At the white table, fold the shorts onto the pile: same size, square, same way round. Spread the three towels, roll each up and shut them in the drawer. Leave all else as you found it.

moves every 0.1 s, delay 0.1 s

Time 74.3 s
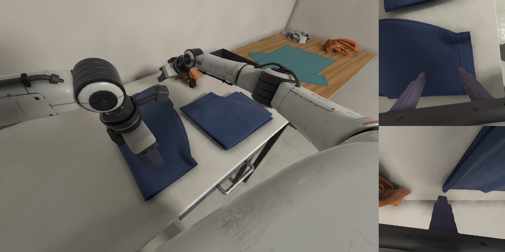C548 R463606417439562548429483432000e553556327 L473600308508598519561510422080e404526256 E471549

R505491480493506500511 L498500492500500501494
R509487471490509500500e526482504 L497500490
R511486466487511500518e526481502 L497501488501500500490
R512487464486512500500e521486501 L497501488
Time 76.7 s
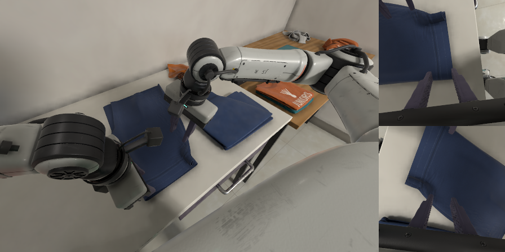C548 R493600322477597510424476561042e582545325 L471605286506598521561513422043e396526249 E471549

R514515459489514499500 L502505495
R511513466491511499500 L502504496
R508510476493508499500 L502503498
R504505488
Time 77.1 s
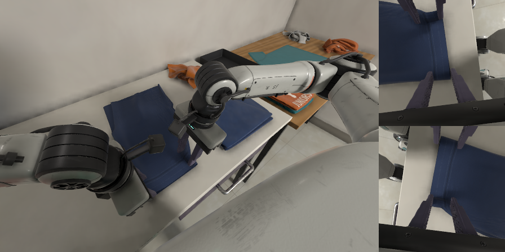C548 R498607305479598500438487577042e585548324 L472607284506598521561513421043e397528250 E471549

R501502496499501500500
hold
R500500500
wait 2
R499504500 L500504500
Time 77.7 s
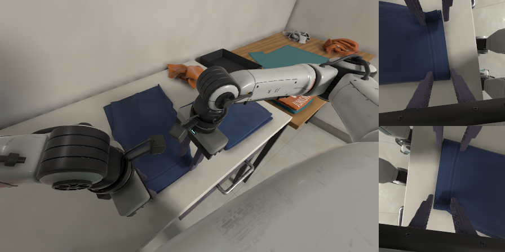C548 R499607304479598499439488578042e585548323 L472607284506598521561513421043e397528250 E471549

R497509499 L500509500
R496513498 L501514500499500500500
R496515498499501500500 L501516501
R496514498 L501514501
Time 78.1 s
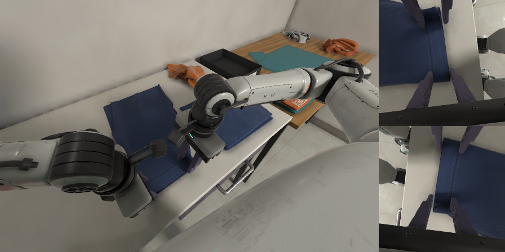C548 R497611304479598499439488578042e584550324 L472611284506598520561512421043e397530251 E471549

R497509499500500500500 L501510500
R499504499
L500502500
R500501500 L500501500
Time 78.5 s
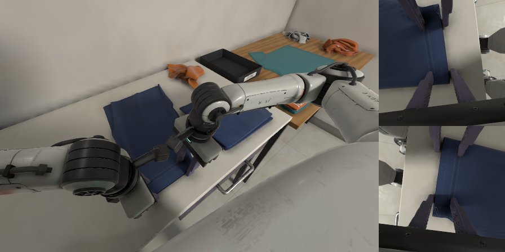C548 R496615303479598499439488579042e583552324 L473615284506598520560512421043e398532251 E471549

hold
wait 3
R499501500 L500502500
hold
R500501500
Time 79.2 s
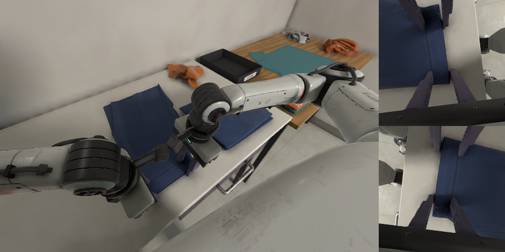C548 R496615303479598499439488579042e583553324 L473615285506598520560512421043e398533252 E471549

R500501500
R500502500 L500502499
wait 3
L500502500
R499502500500500500497 L499503500499499500497
R498502501 L499502501500499500500
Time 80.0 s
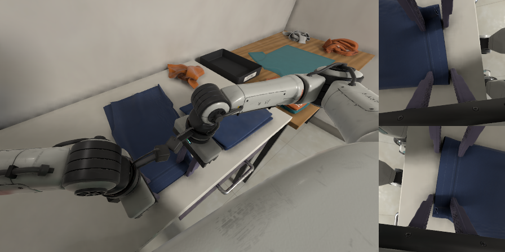C548 R496615303479598499439488579042e583553324 L473615285506598520561513421043e398533252 E471549

R498502502501500501500 L498502501
R497502503502500502500 L498502502501500501500
R497502504502500502497 L498501502501500501497
R497502504502500502500 L497502503502500502500
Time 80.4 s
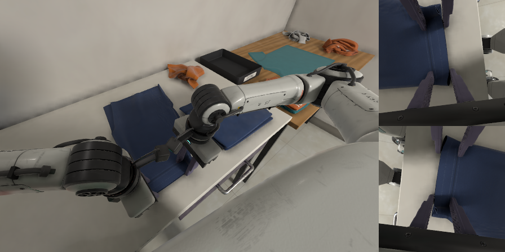C548 R496615304478598501439486578036e583553324 L472615286505597522561515422037e398533252 E471549

R497502504503500502497 L497502503502500502497
R496502506503500503500 L496502503502500502500
R497501505503500503497 L496502504503500502497
R496501506504500504500 L495502505504500503500
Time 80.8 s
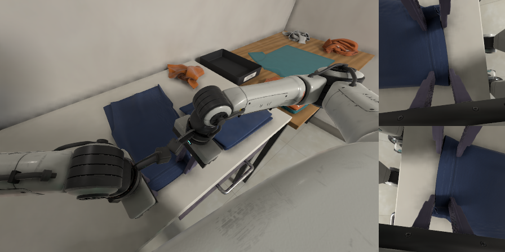C548 R495615305475597503440482578031e583553324 L471615287503597525560518422032e398532253 E471549

R496501504504500503497 L496502505504500504497
R497502504503501503500 L496502505504499504500
R497501503503500503497 L497502505503500503497
L497502505
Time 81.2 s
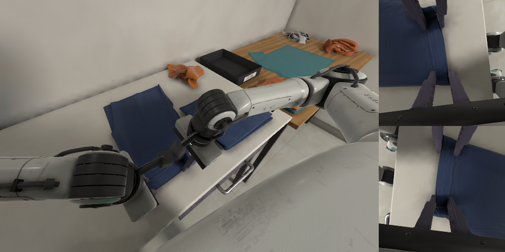C548 R494615306472596508441476577026e585553323 L471615287499596529559524423027e400532254 E471549

R498502503501500501497 L498501503502500500497
hold
R499501501500500500497 L499502502501500500497
hold
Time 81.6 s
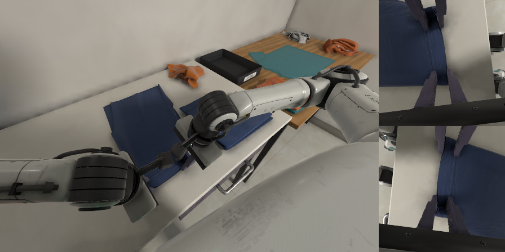C548 R494615306471595509441475576020e585553323 L470615288499595531559526423022e400532254 E471549

R500501501500500500497 L499501501500499501497
R500502501
R500502501500500500497 L500502501500500500497
hold
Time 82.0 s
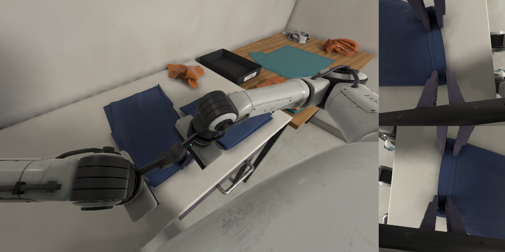C548 R494615306471595509441475576015e585554323 L470615288498595531559526424016e400532254 E471549

R500502501500500500497 L500502500500500500497
hold
R500502500500500500497 L500502500500500500497
hold
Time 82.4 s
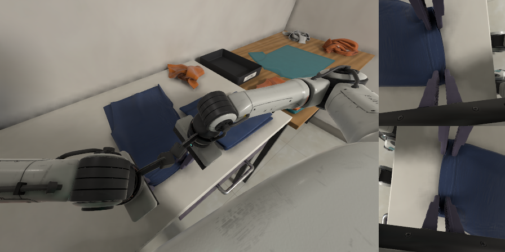C548 R494615306470595509441474576012e585554323 L470615288497595531559526424012e400532254 E471549

R500503501500500500497 L500502500499500500497
hold
L499503501499500499497
hold
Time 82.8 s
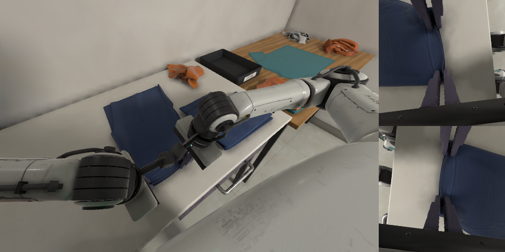C548 R493615307470595509441474576009e585554322 L470615288497595531559526424006e401532254 E471549

R500503501 L500503500
L500503500500500500500
hold
R500502500 L500502499499501500497
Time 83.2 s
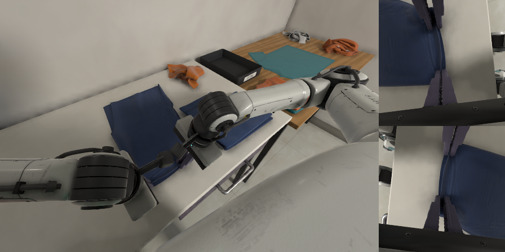C548 R493615307470595509441474576009e585554322 L470615288498595531559526424003e400532254 E471549

hold
hold
R500498501 L500498500500500500508
R500493501 L500492500
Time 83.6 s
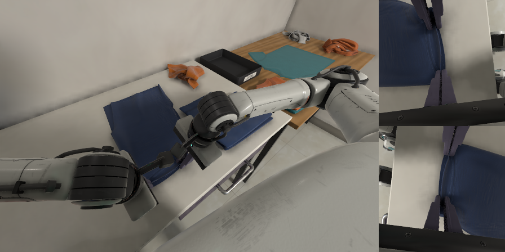C548 R494615306470595509441474576009e585554322 L470615288498595531559526423002e400532254 E471549

R500487501500500499497 L499486500
R499483501 L499482501
R498481502501500500500 L498481503501499500500
R497481503501501501500 L497481504
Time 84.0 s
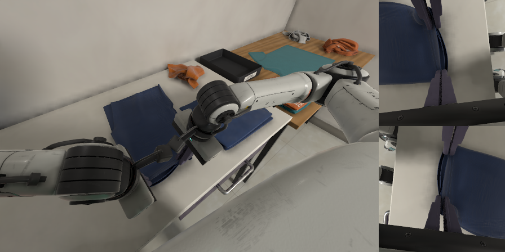C548 R493609307471595510441474576007e584551323 L470609288498595531559526424002e400529253 E471549

R496481505501500501500 L496481505501500501500
R495483506501500501500 L495482506
R496486506501500501500 L496486505501500501500
R497490504 L497490504
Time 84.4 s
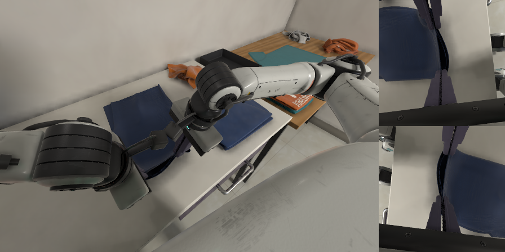C548 R491601309469595511441472576004e583548324 L468601291497595532559528424002e399524251 E471549

R498495502501500500508 L498495502
R499498501
hold
hold
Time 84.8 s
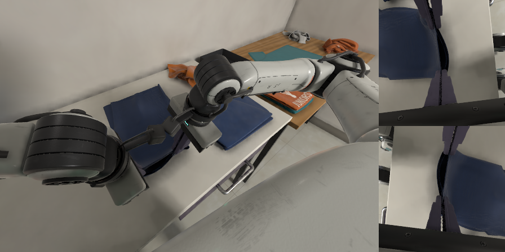C548 R491599310469594512441471576005e582547325 L467599291496594533559529424002e398523250 E471549

hold
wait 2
R495497507500500501500 L495496507501500501500
R490492514501500501500 L490492514502500501500
R485488519502500502500 L485488520502500501500
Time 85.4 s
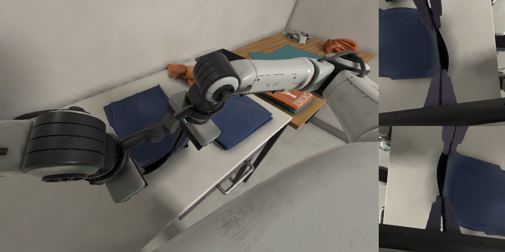C548 R489597313469594512442471576005e581547325 L465597294496594534559530425002e397522249 E471549

R482485522503500502500e489492504 L482484523503500502500e494490491
R481482524503500502500e488490505 L481482524503500502500
R482481524503500502500 L482481523503500502500
R483479523503500502500 L482479522503500502500
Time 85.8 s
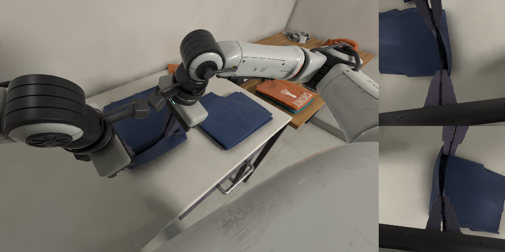C548 R482591321466593515442467575005e577544327 L458591303494593537558534426002e396519247 E471549

R484478521503500502500 L483478521502500502500
R484476520502500502500 L484476520502500502500
R485475520502500502500 L485475520503500502500
R485474520503500502500 L485474520503500502500
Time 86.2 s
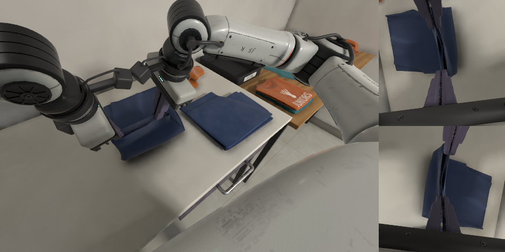C548 R475581331464592518443463573005e571541328 L451581312491591540557537427002e394516244 E471549

R484475520503500502500 L484474520502500502500
R484476521503500502500 L484476520502500502500
R484476522503500502500 L483477521503500502500
R483477523503500503500 L483476523504500503500
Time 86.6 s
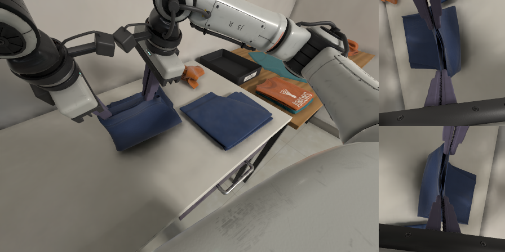C548 R468571339462590521444459572005e565536329 L444570321489590543556541428002e395513243 E471549

R482477524503501503500 L482477524504500503500e505491500
R481482524504501503500 L482481524503500503500e505493501
R481488524504500503500 L481487523503500502500e504497503
R481498525505500503500 L481498524504499503500
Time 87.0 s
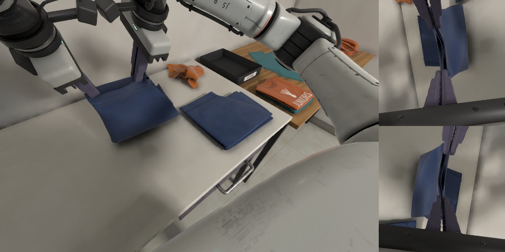C548 R460562350458587525446454570005e558532330 L437561331486587547554546430002e397510243 E471549

R481507525505500504500 L481508525505500504500
R482515525505500504500 L481515525506500504500
R482519524505500504500 L481519524506500504500
R482522523506500504500 L482522523505500504500
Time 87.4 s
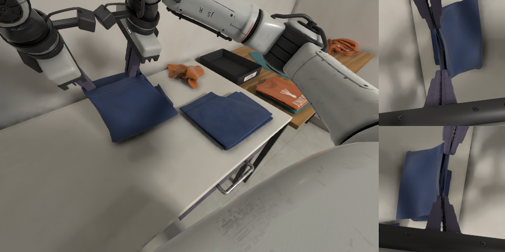C548 R452566360454584530448447567005e553534330 L428565342481583552552554433002e397513245 E471549

R482523523506500504500 L482523523505500504500
R483523523505500504500e493511499 L483523523505500504500e501512505
R483522522505500504500 L484522521505500503500
R485523520505501504500 L485522520505500503500
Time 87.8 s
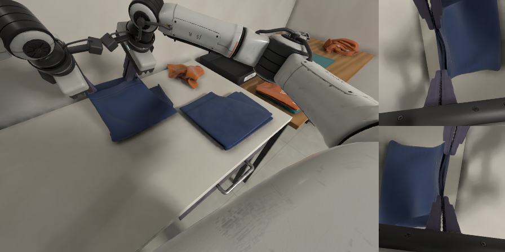C548 R443577372449578537451439562005e549541330 L420576353476578559548562438002e397520249 E471549

R485524519505501504500 L484524520505500504500
R485525520505500504500 L485525520505500504500
R485525520505500504500 L485525519505500504500
R485525519505500504500 L485525519505500503500
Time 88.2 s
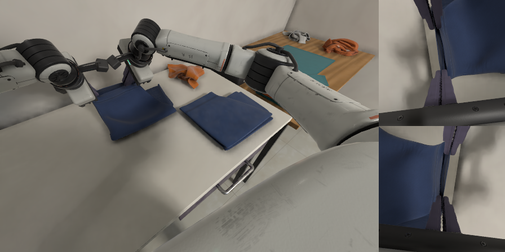C548 R437586379446573542455433559005e546546329 L414586361473573563545568442002e398526251 E471549

R485525519505500504500 L485525519505500503500
R485525519504500503500 L485525520504500503500
R486524518503500502500 L486524519504500503500
R489520515503500502500 L489520515e509511507
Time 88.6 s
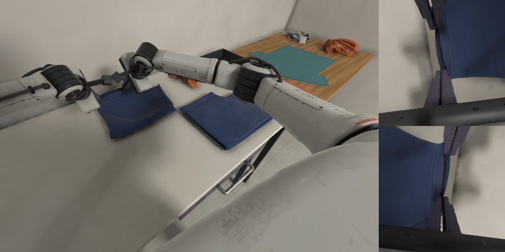C548 R431598387442568545458428555005e539552327 L407597369470568567542573446002e401535254 E471549

R492514511 L491514510502500501500e508507506
R496507506 L496506506e504506503
hold
hold
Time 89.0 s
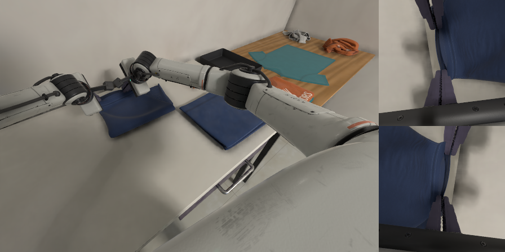C548 R428602391441566547459426553005e534555325 L404602373469566569541575447002e404538257 E471549

hold
hold
R498503503501500501500 L498502502
R496506506502500501500 L496505504501500501500
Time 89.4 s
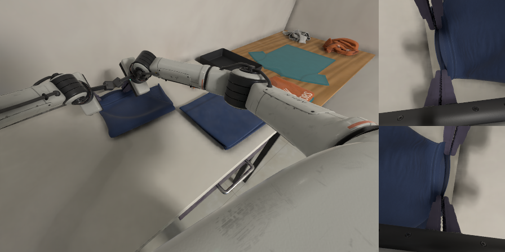C548 R427602392441566547459425553005e533555324 L404602373469565569541575448002e404539257 E471549

R494508509502500502500 L495509506
R492509511502501502500 L493510507501500501500
R492510512503501502500 L492511508501500501500
R493510512503501502500 L492511507
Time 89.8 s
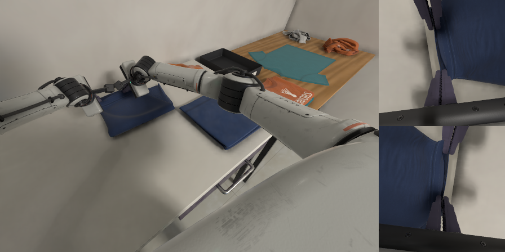C548 R425605395440563549461423551005e529557323 L402605376468564570540576448002e406541258 E471549

R494508510503500502500 L494508506501500501500
R496506508 L496506504
L497503502
hold
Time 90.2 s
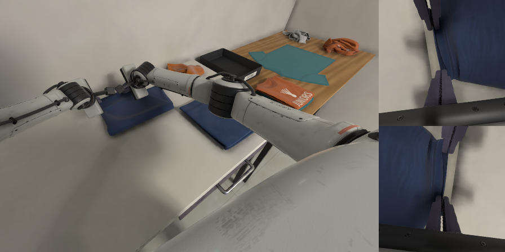C548 R422609399438560551462421549005e523558319 L400608379468563570539577449002e409545260 E471549

hold
R501500502
hold
hold
R499496505502501501521 L497499502501499501524
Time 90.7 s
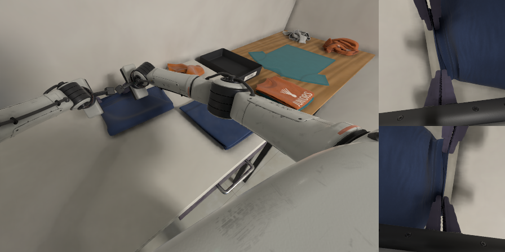C548 R422609399438560551462421549005e523558319 L400608379468563571539577449002e409545260 E471549

R497493508503501501528 L494497505502499502531
R496492509504500502500 L493495506503499503500
R495491507504500503519 L494492507503500503534
R496491504 L497490505502500502500
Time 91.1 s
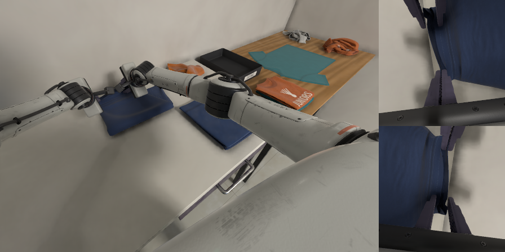C548 R421606401437557553464419546033e521557319 L398607380466561572538579452008e410545260 E471549

R498490502501500501500 L499490503501500500508
R500490500 L500490500
R502490499499500499500 L500490499
R503489499 L501489498499500500500
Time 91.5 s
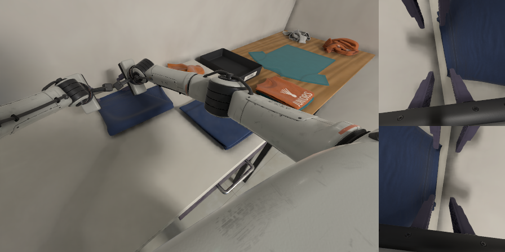C548 R420602402436555554466417544036e521556319 L397603381465559573537580453038e410544260 E471549

R503489498499500499503 L501489497499500499500
R505490496498500499500 L503489496499500499500
R506490495498500499500 L503489495499500499503e495487497
R504493496 L502492496e496491498
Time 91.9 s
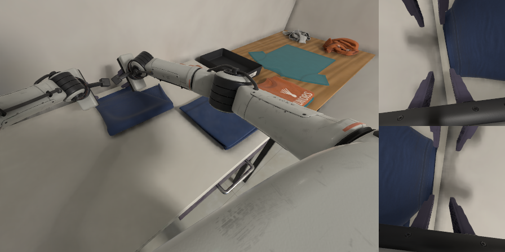C548 R422598402437557553465419546036e525554321 L397598380465560572538579452038e408541259 E471549

L500498498e499496500
Le500501500
hold
hold
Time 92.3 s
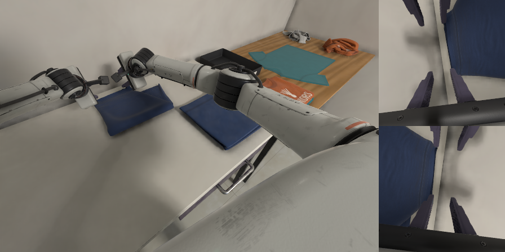C549 R423596401438558553464419547039e527554322 L398597379466560572538579452041e407538259 E471549

hold
hold
R510501495497500497500e510495504 L506501493497500498500
R521502489494500494503e521493508 L513501485493500496500
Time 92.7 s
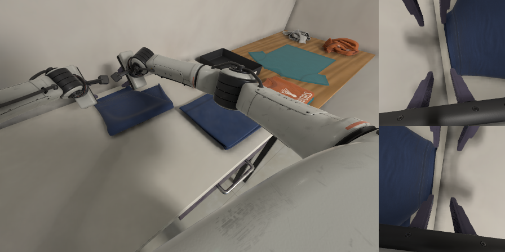C548 R423596401438558553464419547039e527553322 L398596379466561572538579452041e407538259 E471549

R531502483492501492500e528492511 L520501478490499494500
R536504479489501491500 L524503473489499493500
R539503478488501490500 L524503471488499492500
R540503478488500489504 L525503470487500492503
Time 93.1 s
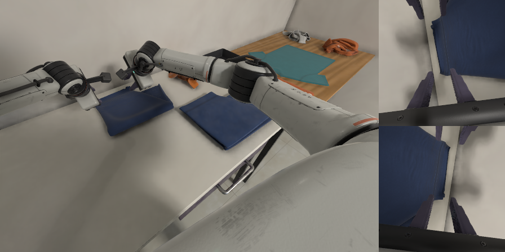C548 R435598394445570546457429556039e538551326 L406598370470572563544569443041e405535257 E471549

R539503478488500489500 L525503470487500492500
R539504478488501490500 L524503470487499492500
R539503478488501490500 L525504471487499492500
R540503478488500489500 L526504471487499492500e502494501
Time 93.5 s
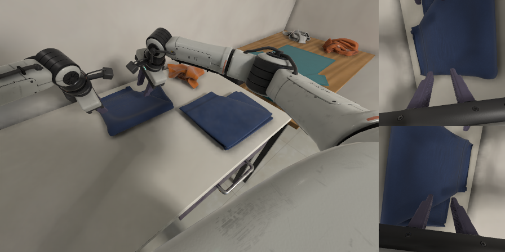C548 R452599385457584534448447567043e548548329 L416599358479585548552551432044e403532256 E471549

R539503478488500489500 L525503471488499492500e500494499
R538504478488501490503 L524503471488499493500e500498499
R531503482490501491500 L519503477490500494500e501501501
R522501488493500493500 L514502484492500495500e501500500
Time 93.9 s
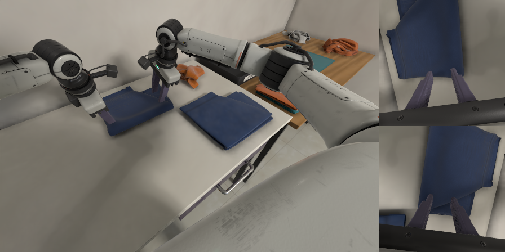C548 R469601375471594519442467575043e556545330 L427600345489594532558532425044e403531255 E471549

R511501493 L507501491
R504501498498500499500
hold
R500500500
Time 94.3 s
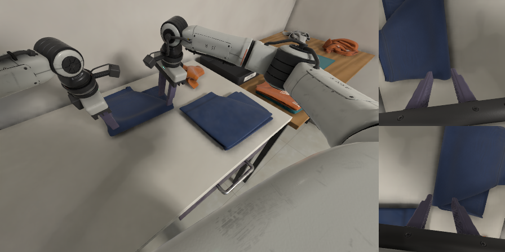C548 R475601372477596513440476577046e557545330 L431601340493597525559524423044e403531256 E471549

hold
hold
hold
R499505500 L500505500
R499510501 L500511500
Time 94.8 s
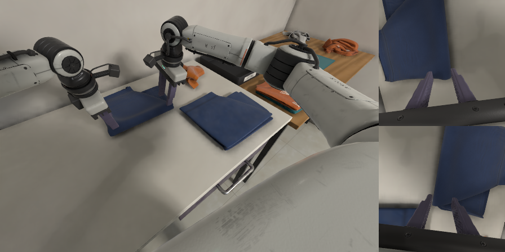C548 R475601372477597512440476577046e557545330 L431601340493597525559524423044e403531256 E471549

R499516501 L500516501
R499518501 L501518501
R499519500 L501519500
R499518501501500500500 L500519500
